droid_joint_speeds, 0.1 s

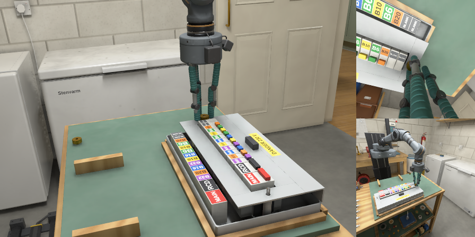R joints -15 -1 66 54 -19 70 110, 687 183 92, 0 0 -100, -92 40 0, 28. Torso joints 873. Base. Camera 435 -584 428, 22 89 -40, 96 -26 -5

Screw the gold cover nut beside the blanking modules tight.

[0.01, -0.01, -0.01, 0.03, -0.02, -0.01, -0.07, 0.70, 0.000, 0.000, 0.002, 0.01]
